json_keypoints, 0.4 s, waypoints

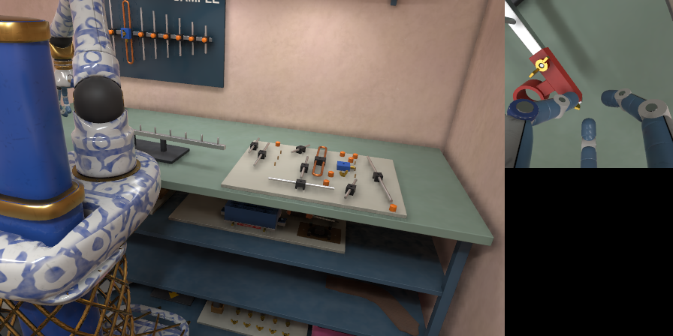R 410 384 114, -1 0 -100, -42 91 0, 32, tips 0 -22 146, 22 12 147, -22 12 147. Base. Camera -657 -536 500, 89 20 -41, 25 -97 6
{"arm": {"points": [410.8, 384.2, 233.9, 420.4, 360.3, 113.9, 398.8, 407.6, 114.0], "thumb": [0.0, -22.2, 145.8], "index": [21.8, 12.3, 146.6], "middle": [-21.6, 12.3, 146.7]}, "base": [0.0, 0.0, 0.000]}

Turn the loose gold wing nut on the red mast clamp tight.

{"arm": {"points": [421.1, 368.3, 236.0, 445.6, 360.8, 115.7, 393.8, 374.5, 116.3], "thumb": [0.0, -24.0, 146.3], "index": [22.0, 12.4, 146.4], "middle": [-21.5, 12.2, 146.7]}}
